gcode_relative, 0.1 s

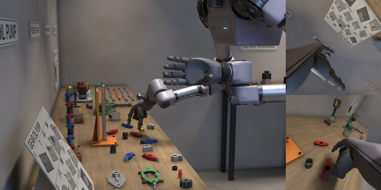R 323 -464 54, 22 2 -98, 34 -94 5, 47, tips 15 4 125, 24 89 126, 5 44 74, -11 40 66, -27 38 60. L 294 365 373, 49 86 12, -87 49 6, 96, tips 15 12 123, 26 -105 124, 5 -106 125, -16 -106 122, -40 -102 103. Base. Camera 577 1405 504, -15 -98 -16, -99 15 0

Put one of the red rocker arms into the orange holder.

T1 G91 G1 X-1.5 Y0.7 Z-0.8 A3.0 B-3.8 C0.7 S60.7
T1 M100 (thumb) 0.0 -2.7 0.0
T1 M100 (index) 0.3 2.6 0.0
